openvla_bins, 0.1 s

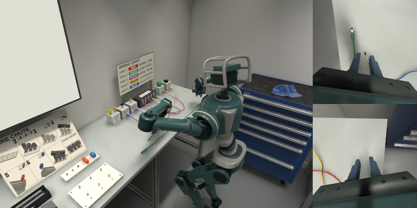R 381 -77 1742, 17 47 87, 95 16 -27, 27. L -30 180 1306, -45 87 20, -53 -44 73, 27. Base. Camera 1774, 0 -86 -52

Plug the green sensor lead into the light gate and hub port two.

128 128 128 128 128 128 62 128 128 128 128 128 128 62 122 139 128
